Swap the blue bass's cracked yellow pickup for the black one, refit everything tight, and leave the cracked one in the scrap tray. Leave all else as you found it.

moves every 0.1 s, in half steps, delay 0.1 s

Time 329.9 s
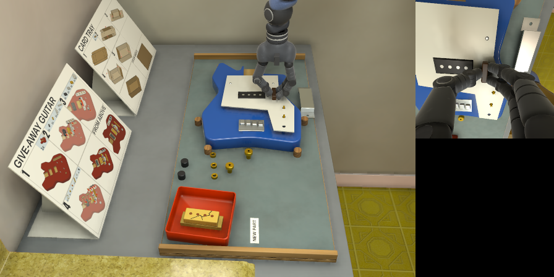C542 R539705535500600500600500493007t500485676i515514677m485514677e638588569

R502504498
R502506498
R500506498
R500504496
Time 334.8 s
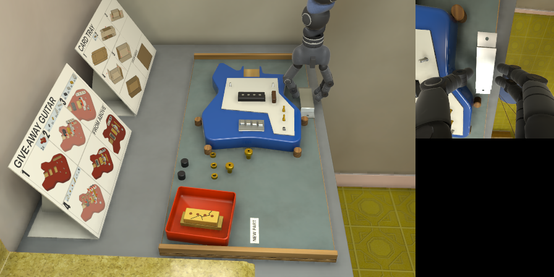C542 R567714544500600500600500493048t500464676i515535678m485534678e664598580

R502508498
R502508498
R502506496
R500506496
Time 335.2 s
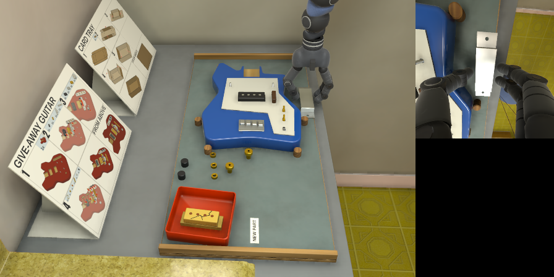C542 R567717544500600500600500493048t500464676i515535678m485534678e663599581

R500506498
hold
hold
hold
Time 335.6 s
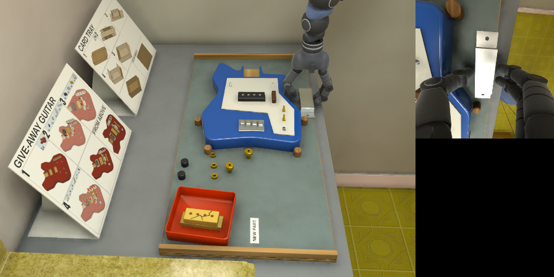C542 R567718544500600500600500493048t500464676i515535678m485534678e663599581

Rt500504500i500496500m500495500
hold
Rt500504500i500496500
Rt500504500i500496500m500495500
Rt500504500i500496500m500495500
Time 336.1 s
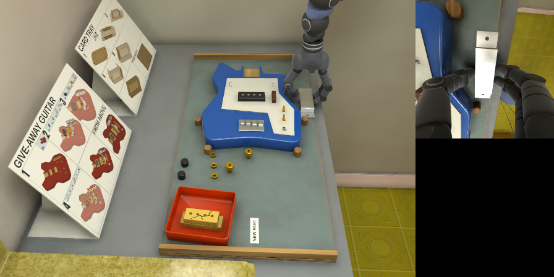C542 R567718544500600500600500493039t500469676i515530678m485529678e663599581

Rt500499500i500496500m500501500
Rt500503499i500498499m500497499
Rt500507498i500496499m500494498
Rt500512497i500494498m500492498
hold
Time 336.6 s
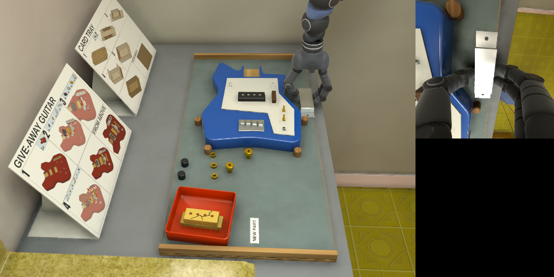C542 R567718544500600500600500493038t500469676i515529678m485529678e663599581

Ri500492498m500492498
Rm500491498
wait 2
R500476498
R500452498
R500428498500502500500e516474493
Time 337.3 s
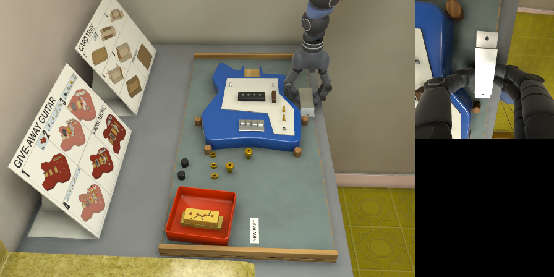C542 R567715544500600500600500493037t500470676i515529678m485529678e664598581

R498414496500504500500e515466489
R488414499500514500500e501466486
R474428503500526500500
R466454506502534498500
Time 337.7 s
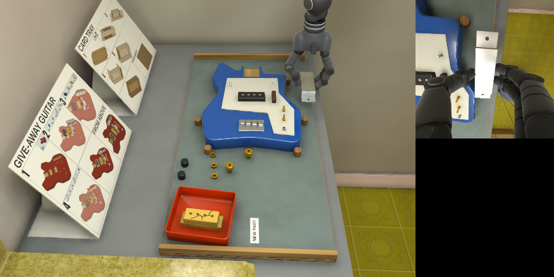C542 R565698544499600499599500485037t500470676i515529678m485529678e665590578

R464476506502536498500
R464488506500538500500
R466492506500538500500
R466496506502538500500e468498492
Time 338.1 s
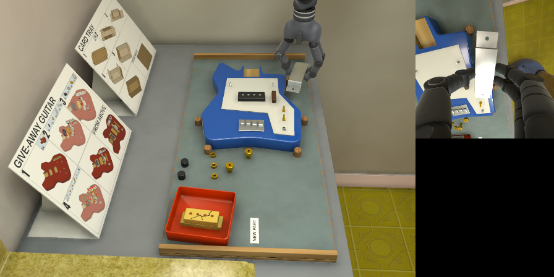C542 R557694546500600499591500458037t500470676i515529678m485529678e658589576

R464498504502538500500e468496492
R464496504502538500500e470502494
R466496506500538500500e470504494
R464498506500538502500e468504492
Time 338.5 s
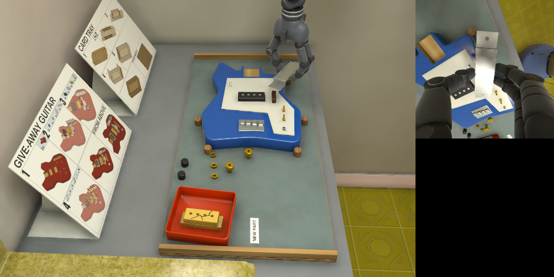C542 R549694548501600500575500434037t500470676i515529678m485529678e651588574

R464496506502536502500
R464496504502536502500
R464496504502538500500
R466496506500538500500
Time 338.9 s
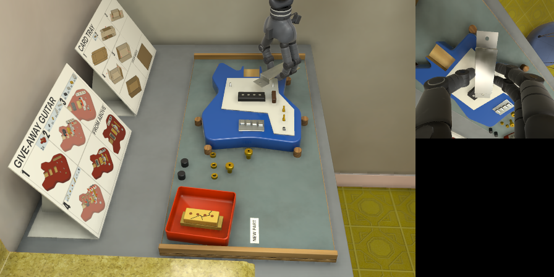C542 R541694550500600500554500416037t500470676i515529678m485529678e644588572

R466496506500538500500
R466496506502538502500
R464496506502538502500e467502488
R466498504502538500500
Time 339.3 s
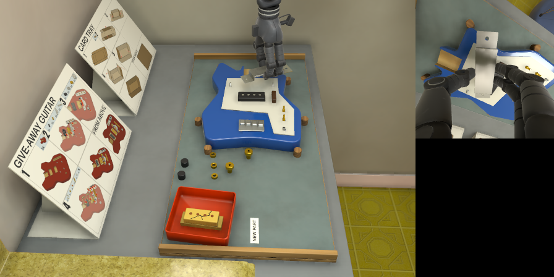C542 R532694552500600500523500403037t500470676i515529678m485529678e637589570

R466502504500536500500
R466512506500536500500
R470524504502532500500
R482528501502520502500
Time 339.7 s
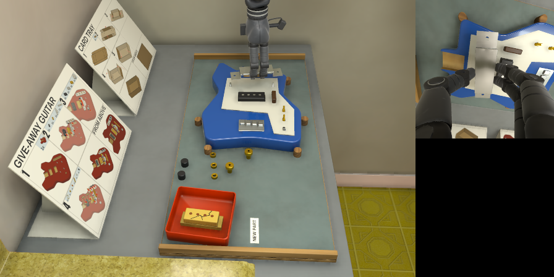C542 R524697553501600500497500400037t500470676i515529678m485529678e630591568

R492524500500510502500
R500512498
hold
hold
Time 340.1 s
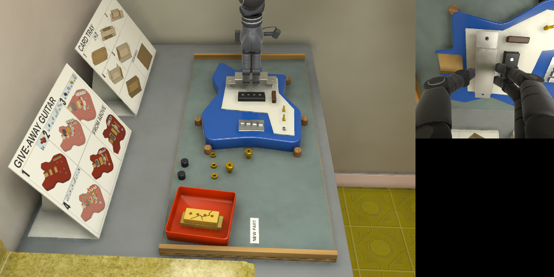C542 R523701554500600500492500400037t500470676i515529678m485529678e629594569

hold
R502502498
R504506500500498500500
hold
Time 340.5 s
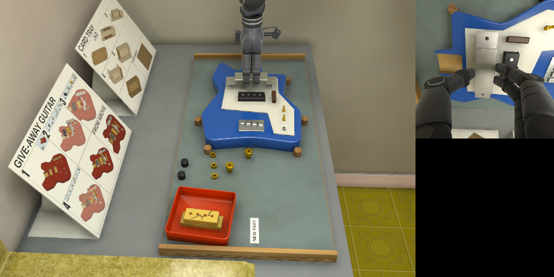C542 R523702554500600500493500400037t500470676i515529678m485529678e629595569

hold
hold
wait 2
R502498498
hold
